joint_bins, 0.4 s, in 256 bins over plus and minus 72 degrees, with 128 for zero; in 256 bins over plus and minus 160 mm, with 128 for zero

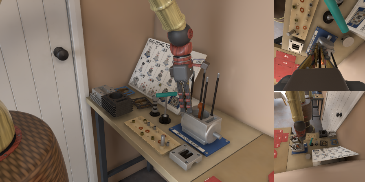R joints 14 32 31 77 -17 36 -102, 663 -201 126, 4 -18 -98, 98 19 0, 10. Torso joints 265. Base. Camera -58 -507 562, 71 54 -44, 61 -79 0

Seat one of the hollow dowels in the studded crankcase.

128 128 128 128 128 128 128 0 128 128 128 128
